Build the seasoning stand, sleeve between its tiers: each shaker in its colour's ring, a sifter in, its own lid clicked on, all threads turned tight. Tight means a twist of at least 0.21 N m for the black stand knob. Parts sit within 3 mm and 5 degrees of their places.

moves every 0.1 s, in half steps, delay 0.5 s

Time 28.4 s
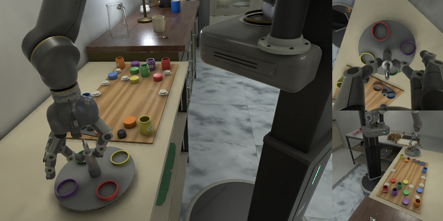C534 R440605360499600499406499466027t500472676i530594677m500523677r470605672e482462412

R500458502i500509493r500508493
R503438505
R505428520t500499500m500502500
R509434546500502500500i500502498r500503497
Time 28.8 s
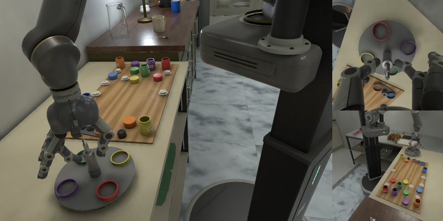C534 R440605360499600499406499467039t500468676i530615665m500530678r470616664e482462413

R517452572t500499500i500501499m500501500r500503497
R521474592500504498500e541470558
R522492602500504498500r500503497e537480561
R523498607500504498500r500503497e537482557
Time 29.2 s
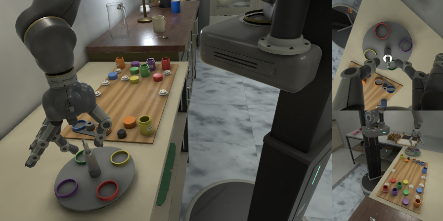C534 R441595361499600499406498466039t500467676i530623658m500530678r470621661e486457414

R524498605500504498500r500503497e540482553
R524496605500504498500r500503497e541484549
R524498605500504498500r500503497e542486547
R524498605502504500500r500504496e542488545
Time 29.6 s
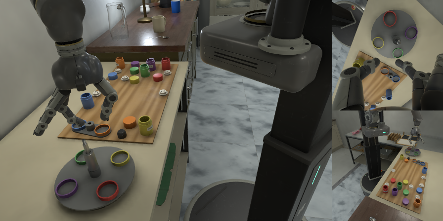C534 R444586377499600499405498469041t500467676i530624657m500532678r470619662e496447424

R526498603502504500500
R524496603500504498500r500506495
R524496605500504498500
R524498605500506498500
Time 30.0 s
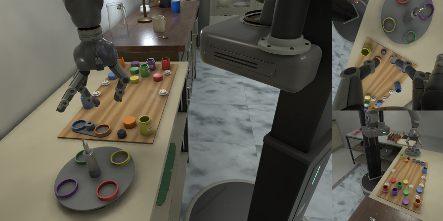C534 R450585404499600499404499471041t500467676i530624657m500532678r470616664e507443439

R524498603r500505496
R524498605502504500500r500505496
R524498605502504500500r500505496
R524496605500504498500r500504496
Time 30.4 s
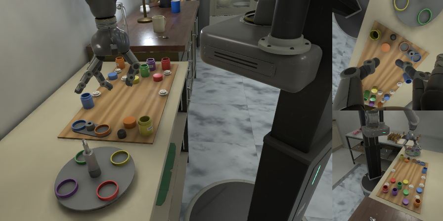C534 R456585427499600499403499474041t500467676i530624657m500532678r470617664e517441448

R524496605500504498500
R524498605502504500500e538512538
R524498605502504500500
R524500603500506500500
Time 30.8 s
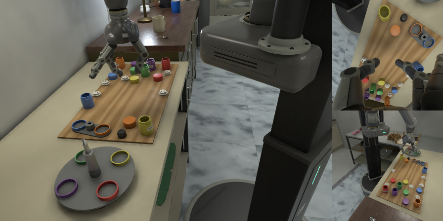C534 R461584447499600499403499477041t500467676i530624657m500532678r470621660e524440455

R522506596
R519516583502504499500
R515524565
R508526541
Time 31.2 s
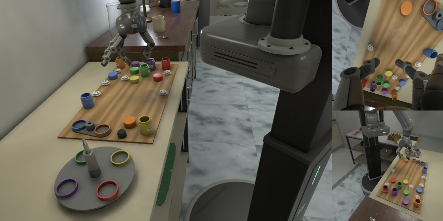C534 R467583473500600499402500480041t500467676i530624657m500532678r470624657e535443465

R505520522
R502510509
hold
hold
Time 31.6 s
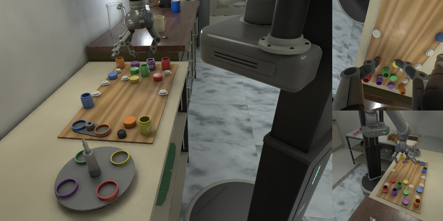C534 R471586489500600499402500483041t500467676i530624657m500532678r470624657e539447470

hold
B497500493
B491500479
R504498501500502500500 B483501462
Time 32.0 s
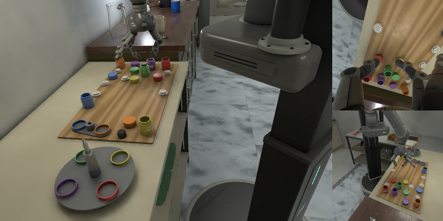C534 R472589494500600500401500483041t500467676i530624657m500532678r470624657e538450474

B476501448
B472501439
B470502434
R500500500 B470502433
B472502440
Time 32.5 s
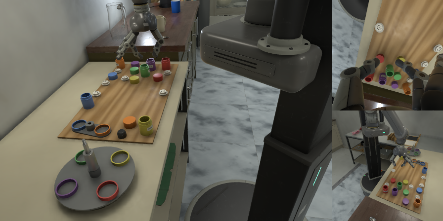C534 R477590496501600500401501487041t500467676i530624657m500532678r470624657e545450472

B477501450
B483501463
B490500479
R498502500 B497500491
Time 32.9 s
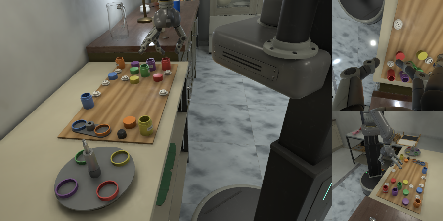C534 R502589502500600500400500504041t500467676i530624657m500532678r470624657e563450468

R496500499 B502500490
B506500480
B509500469
R503502503 B512500458
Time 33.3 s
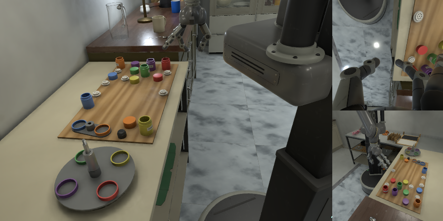C534 R527589503500600500402500521041t500467676i530624657m500532678r470624657e582450459

B514500448
R502500500 B516499440
B518499433
B519499429
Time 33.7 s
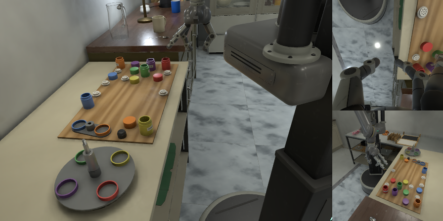C534 R531589505500600500403500524041t500467676i530624657m500532678r470624657e584450460

R502500500 B520499425
B521499422
B522498421
B522498421
